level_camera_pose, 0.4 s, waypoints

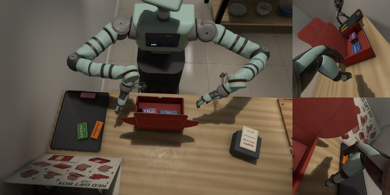R -145 937 405, -9 100 2, -48 -2 -88, 81, tips 13 -10 103, 18 88 105, 3 89 106. L 268 911 404, -13 99 -5, 92 14 36, 40, tips 13 -13 105, 18 -65 105, 4 -66 105. Base. Camera 1924, -2 90 44, 100 3 0
R464734351491600502452498412081t500500500i500500500m500500500 L567728351487599495592514536040t500500500i500500500m500500500 B500500500

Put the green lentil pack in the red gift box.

R431737341495600503419498442081i500501500 L567728351487599495592514536039
